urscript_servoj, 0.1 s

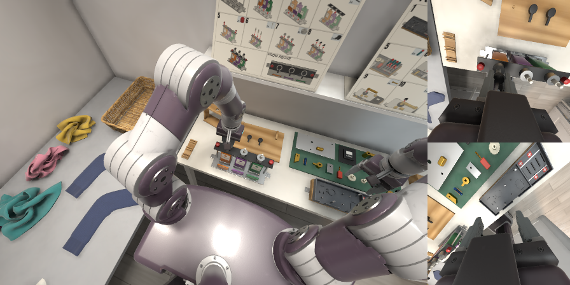R joints 33 26 7 110 1 36 -2, 374 -394 216, 0 1 -100, -53 -85 -1, 74. L joints -16 5 41 104 -1 29 17, 374 101 187, 3 0 -100, 0 -100 0, 23. Torso joints 759. Base. Camera 2 23 819, 48 19 -86, 36 -93 0
servoj([0.5805, 0.4613, 0.1263, 1.9222, 0.0126, 0.6317, -0.0271]) # right
rq_move(55) # right
servoj([-0.2779, 0.0898, 0.7106, 1.8102, -0.0260, 0.4997, 0.3020]) # left
rq_move(193) # left
set_torso([0.759])
set_base([0.000, 0.000, 0.0000])

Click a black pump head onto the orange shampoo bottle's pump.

servoj([0.5802, 0.4600, 0.1250, 1.9215, 0.0124, 0.6349, -0.0266]) # right
servoj([-0.2794, 0.0894, 0.7087, 1.8112, -0.0230, 0.5062, 0.3014]) # left
rq_move(222) # left
set_base([0.000, 0.000, 0.0001])
